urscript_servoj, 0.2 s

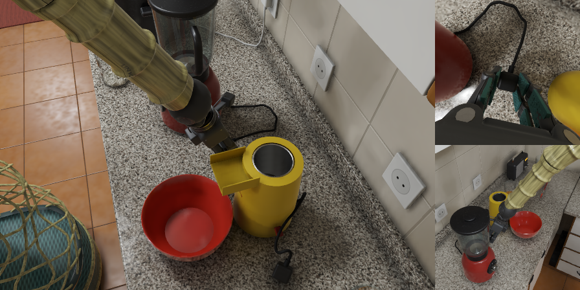R joints 143 5 2 113 28 -10 141, 767 -199 57, 36 17 -92, 20 -98 -10, 35. Torso joints 601. Camera 581 -730 788, 19 58 -79, 95 -30 1
servoj([2.5029, 0.0943, 0.0390, 1.9742, 0.4859, -0.1803, 2.4563])
rq_move(176)
set_torso([0.601])

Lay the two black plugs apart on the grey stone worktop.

servoj([2.4660, 0.1060, 0.0486, 1.9333, 0.4392, -0.1741, 2.4237])
rq_move(198)
